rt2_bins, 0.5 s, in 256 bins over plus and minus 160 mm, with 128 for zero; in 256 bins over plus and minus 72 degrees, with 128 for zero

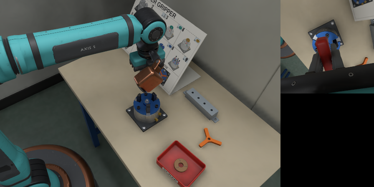R 604 11 182, 0 0 -100, 100 -5 0, 17. Camera 324 -507 840, 27 55 -79, 90 -44 0

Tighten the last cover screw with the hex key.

0 128 128 128 128 129 231 255
